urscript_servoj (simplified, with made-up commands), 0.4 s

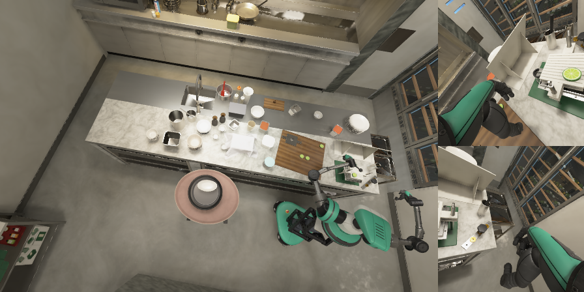R joints 96 78 -70 114 70 -93 54, 456 -363 319, -1 0 -100, 92 -39 -1, 26, tips 16 18 107, 16 76 107, 6 43 75, -10 40 66, -21 39 59. L joints 78 35 -57 92 58 -83 31, 575 111 257, 0 1 -100, -96 29 0, 58, tips 15 -10 124, 24 -83 125, 6 -83 126, -10 -40 66, -21 -39 60. Torso joints 372. Base. Camera -496 1036 1925, 35 13 -93, 46 -88 5
right: servoj([1.6790, 1.3657, -1.2148, 1.9943, 1.2265, -1.6147, 0.9506])
right: rq_move(185)
right: set_thumb([0.016, 0.018, 0.107])
right: set_index([0.016, 0.076, 0.107])
right: set_middle([0.006, 0.043, 0.075])
right: set_ring([-0.010, 0.040, 0.066])
right: set_little([-0.021, 0.039, 0.059])
left: servoj([1.3548, 0.6152, -1.0034, 1.6042, 1.0153, -1.4509, 0.5392])
left: rq_move(100)
left: set_thumb([0.015, -0.010, 0.124])
left: set_index([0.024, -0.083, 0.125])
left: set_middle([0.006, -0.083, 0.126])
left: set_ring([-0.010, -0.040, 0.066])
left: set_little([-0.021, -0.039, 0.060])
set_torso([0.372])
set_base([0.000, 0.000, 0.0000])

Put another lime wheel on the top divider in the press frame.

right: set_middle([0.006, 0.043, 0.074])
left: servoj([1.2284, 0.8088, -0.9703, 1.6745, 0.9529, -1.3986, 0.6290])
left: rq_move(99)
left: set_index([0.024, -0.084, 0.125])
left: set_middle([0.006, -0.084, 0.126])
